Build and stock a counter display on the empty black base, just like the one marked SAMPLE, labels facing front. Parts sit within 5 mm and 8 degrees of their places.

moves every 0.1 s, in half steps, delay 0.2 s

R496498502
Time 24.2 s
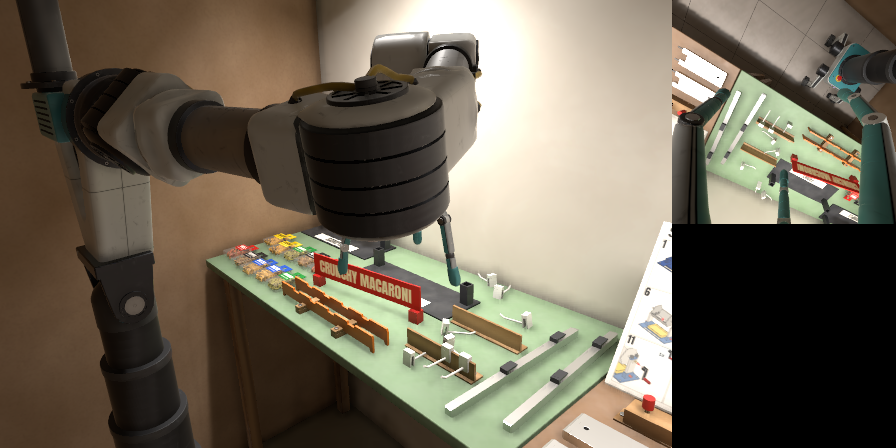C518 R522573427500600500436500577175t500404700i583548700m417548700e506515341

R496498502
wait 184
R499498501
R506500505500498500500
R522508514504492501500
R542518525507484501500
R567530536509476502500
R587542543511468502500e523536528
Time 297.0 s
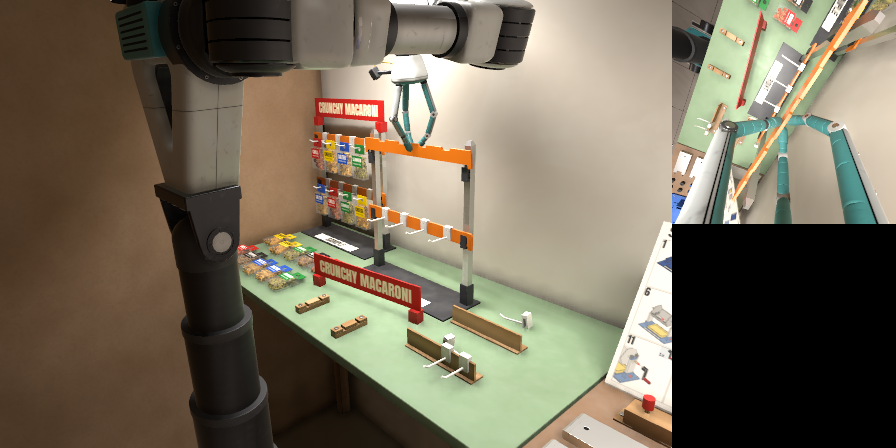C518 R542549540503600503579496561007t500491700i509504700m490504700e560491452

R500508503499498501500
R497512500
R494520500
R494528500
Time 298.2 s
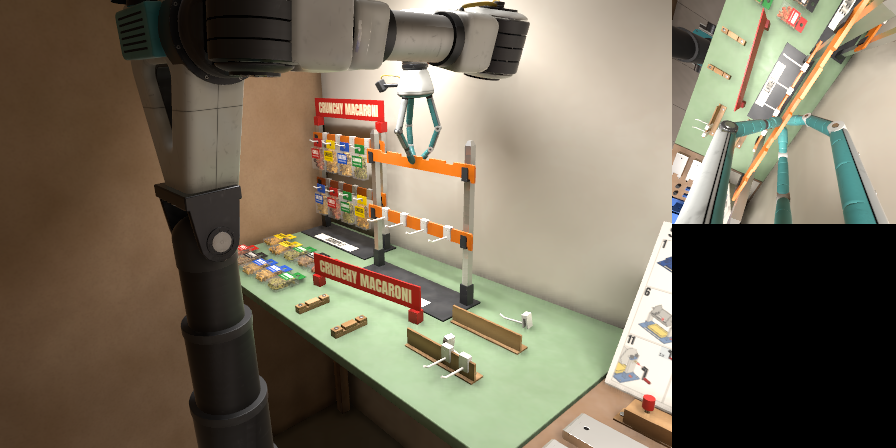C518 R543557541499600501578500562007t500491700i509504700m490504700e559495454

Rt500497499i504502499m496502499
Rt500497498i506504500m494504500
Rt500494500i505503501m495503501
Rt500493501m497503501
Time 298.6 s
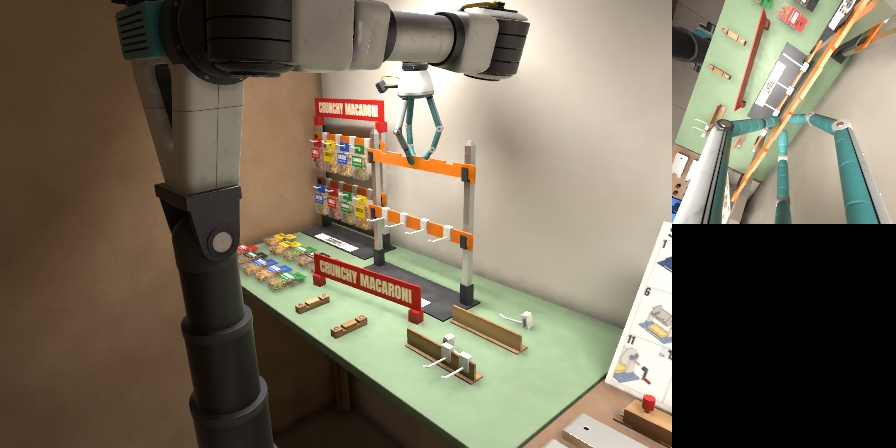C518 R543557541499600500578500562016t500487699i513506699m486506699e559495454

Rt500491501
Rt500493500i500501500
Rt500493500m500501500
Rt500493500
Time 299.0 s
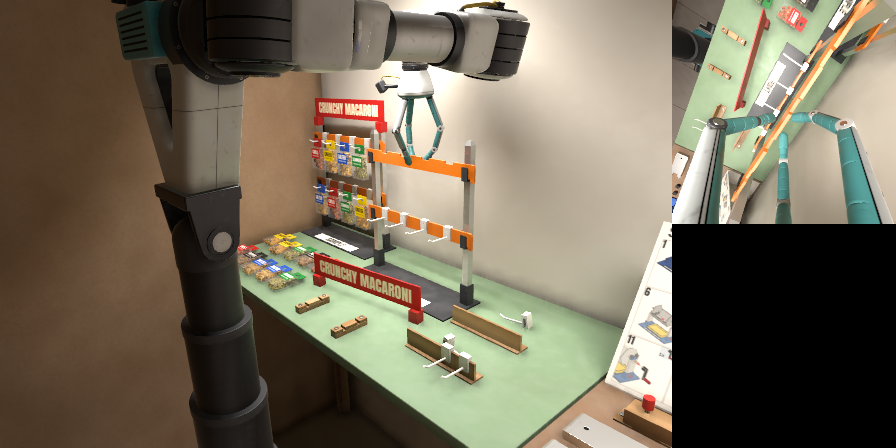C518 R543557541499600501578500562029t500477699i518509700m482509700e559495454

hold
hold
hold
R499474501
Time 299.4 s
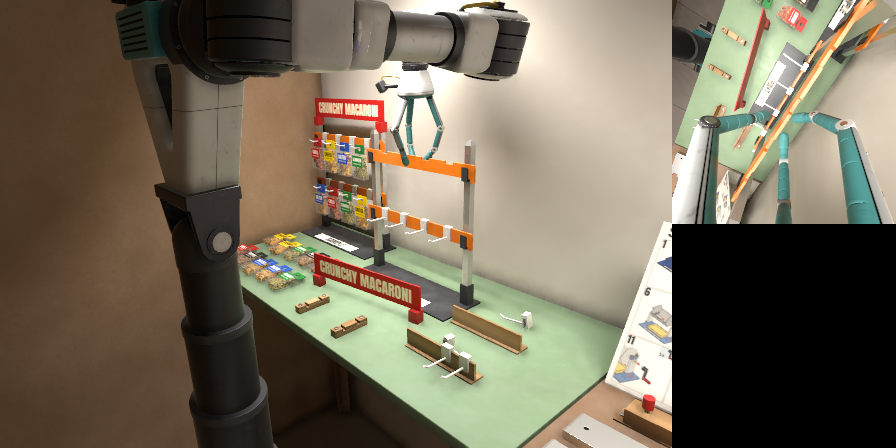C518 R543557541499600501578500562035t500469699i517510700m482510700e559495454

R499448501
R499428501500502500500
R497424497499504501500
R496436486499508501500
R496450475499514501500
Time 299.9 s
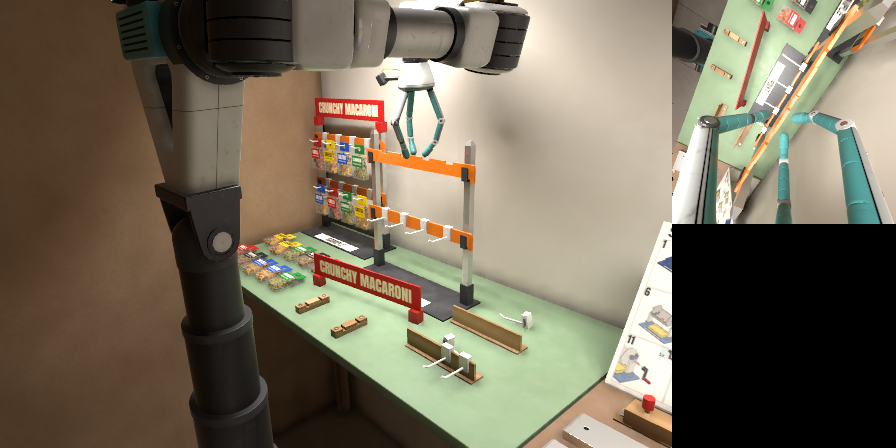C518 R544552541499600501578500562035t500469699i517510700m482510700e559492454

R493472454500526503500e525484458
R489490434502538504500e533494439
R488510406500552506500e542510414
R485526385500564508500e546528391
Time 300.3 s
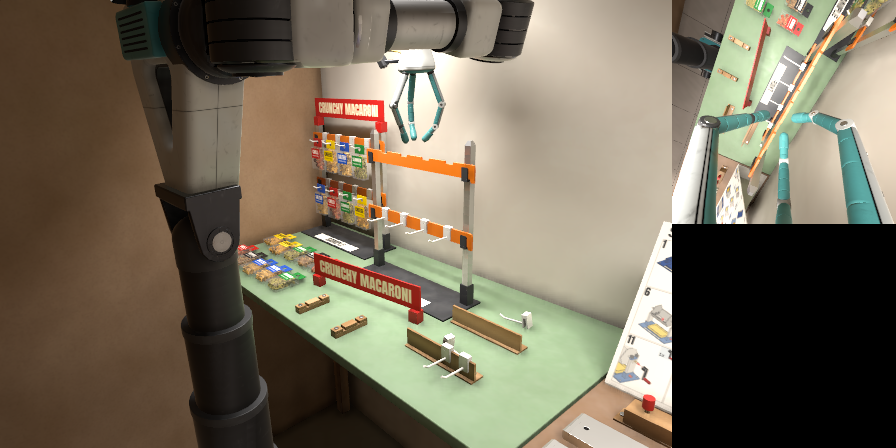C518 R543543538498600500583501556035t500469699i517510700m482510700e560488452

R489544372499572510500
R492560367498574511500
R498580370495572512500
R504596372495570512500
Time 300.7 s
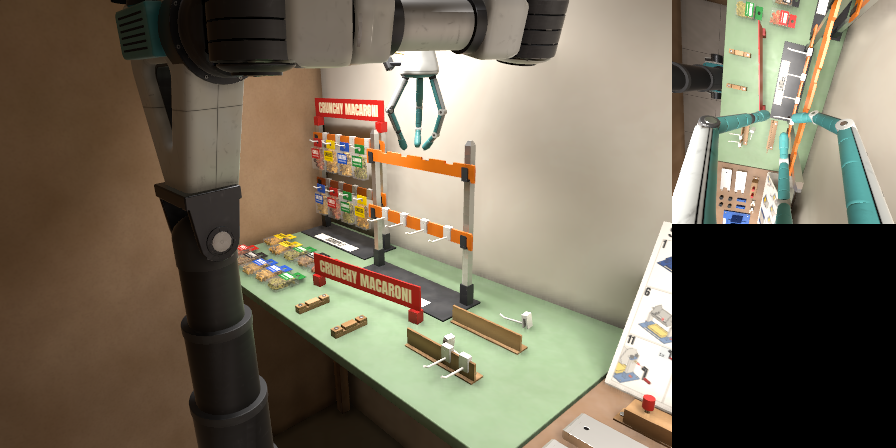C518 R542547522496600502596504528035t500469699i517510700m482510700e567491436

R509608376493568510500
R511614376493568510500
R513620380493566510500
R516624386493566510500e482560358
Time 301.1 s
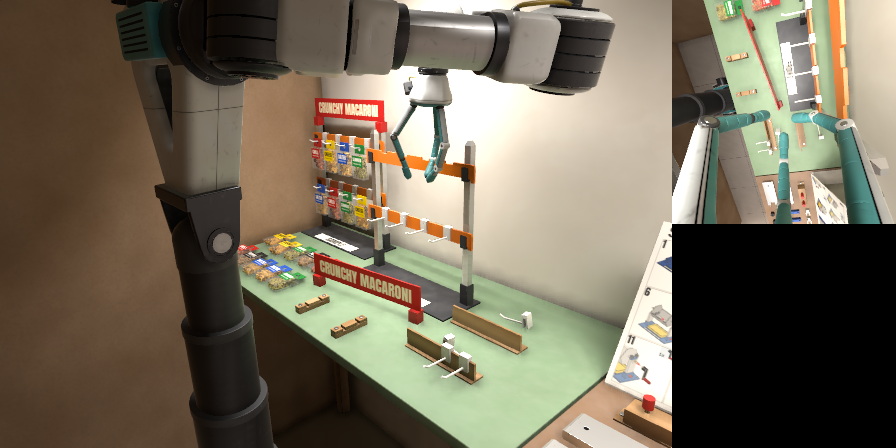C518 R543561502491600503599510489035t500469699i517510700m482510700e571500415

R521630393493566510500
R524634398493566510500
R529640408492564509500
R531642415492562509500
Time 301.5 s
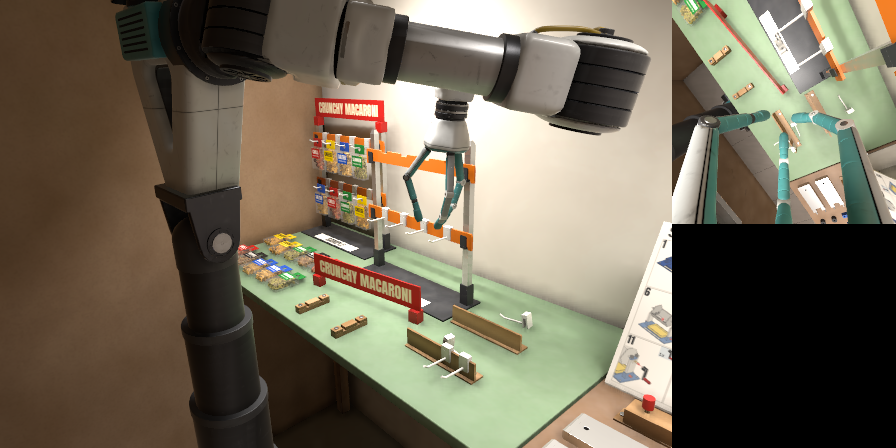C518 R545580484486599504588514455035t500469699i517510700m482510700e570510393

R531638426492558509500
R528628436493552507500
R520614451495542506500
R509602465496532504500
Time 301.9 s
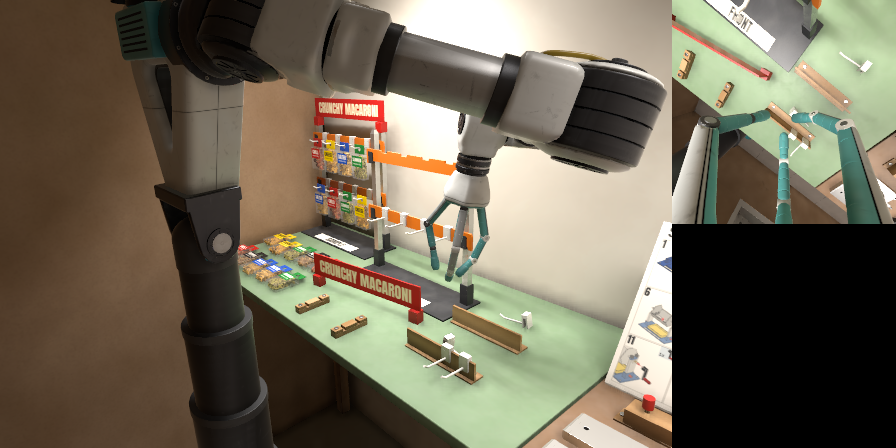C518 R550602470482598506566516427035t500469699i517510700m482510700e565516379

R500582482
R494564492500510500500
R494538497
hold
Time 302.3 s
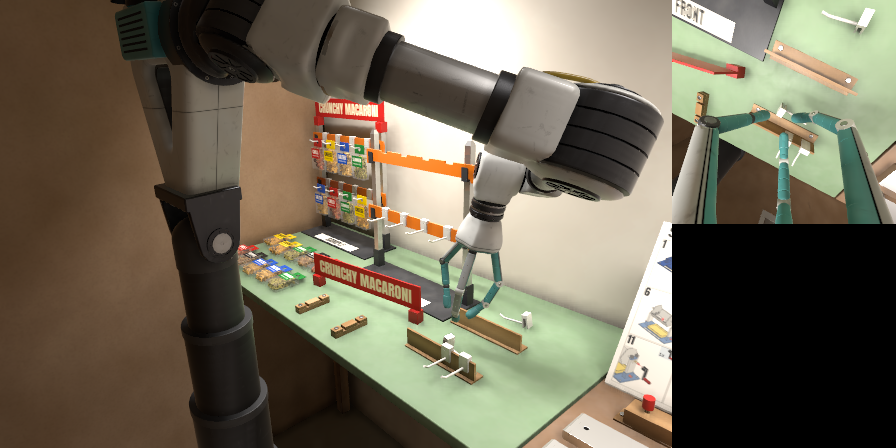C518 R553620464480598506550516415035t500469699i517510700m482510700e562521375

R497506500
hold
hold
hold
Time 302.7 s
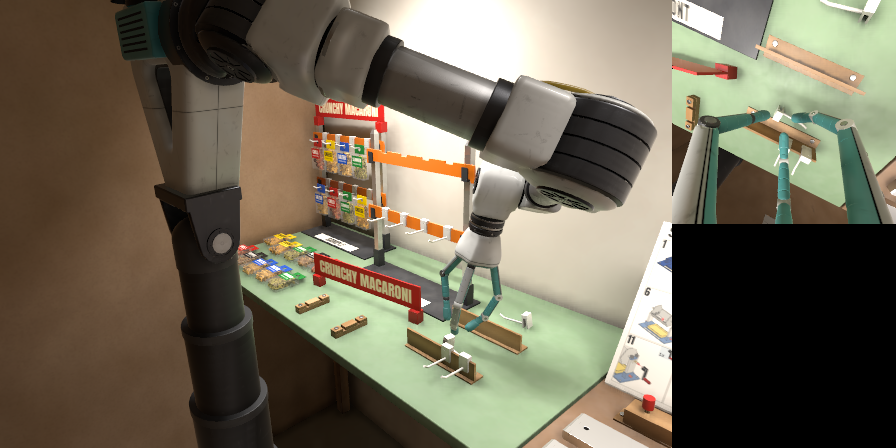C518 R552625463481598507549516414035t500469699i517510700m482510700e561523375

R492512500
R487526502499500501500
R483540504
R485542505
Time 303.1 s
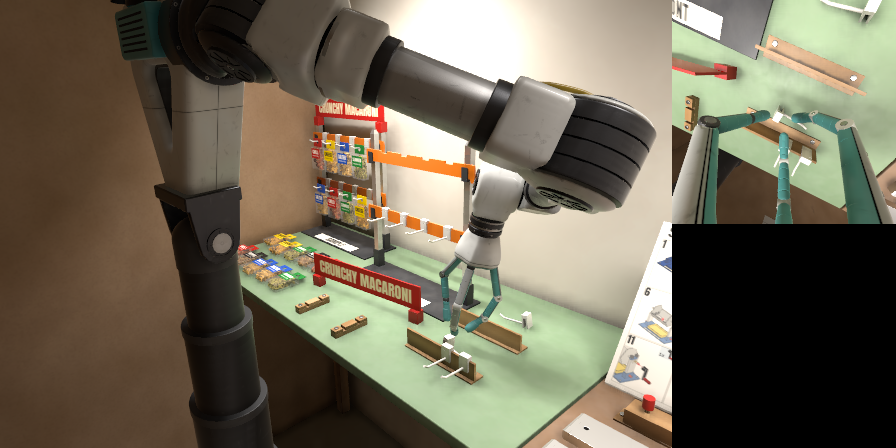C518 R552626463481598507549516414035t500469699i517510700m482510700e561523375

R485538505
R487532502
R492520500
hold
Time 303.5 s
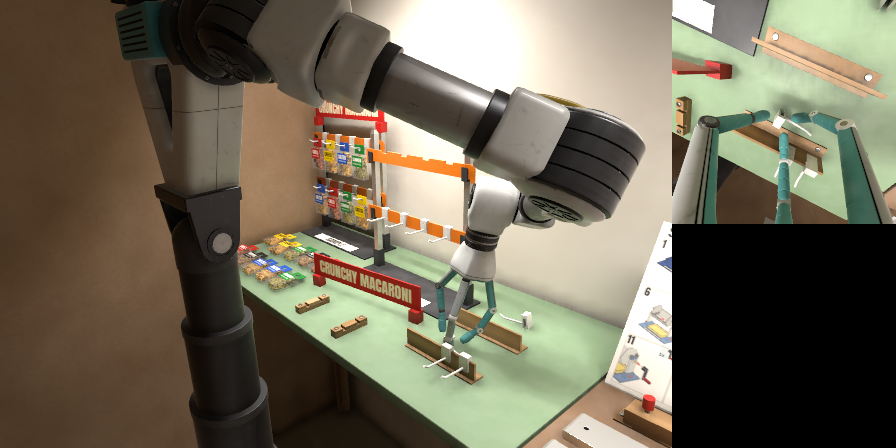C518 R550632464480598507548516414035t500469699i517510700m482510700e560527377

hold
Rm499501500
hold
hold
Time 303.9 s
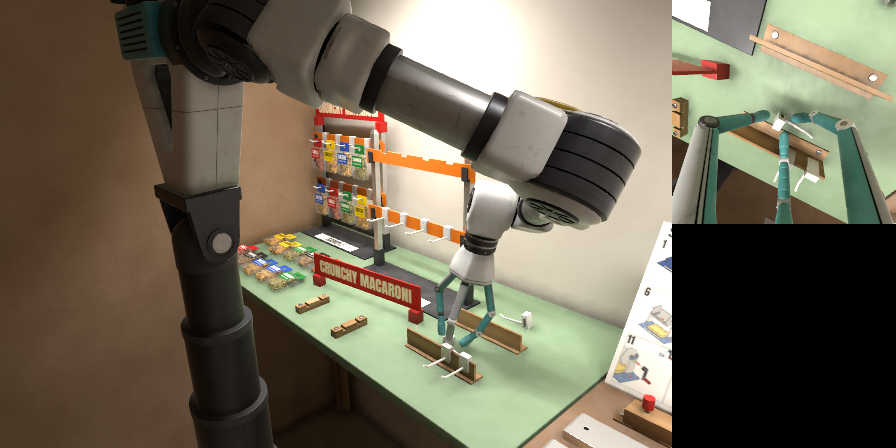C518 R550634464480598506548516414033t500469699i517510700m485509699e560528378

Ri497498501m499500501
Rm501499501
Ri497498501
Ri495497500
Ri495497499m499500501
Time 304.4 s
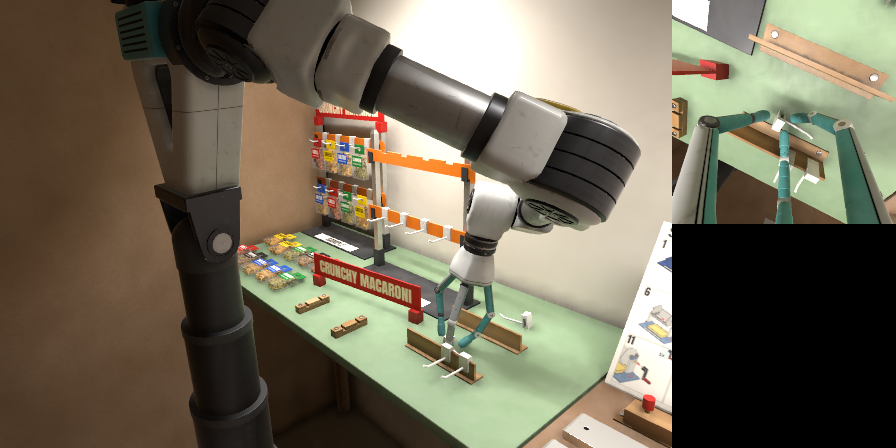C518 R550634464480598506549516414030t500469699i515509701m487508699e560528378

Ri494497499m499500501
Ri494497499m500499501
hold
hold
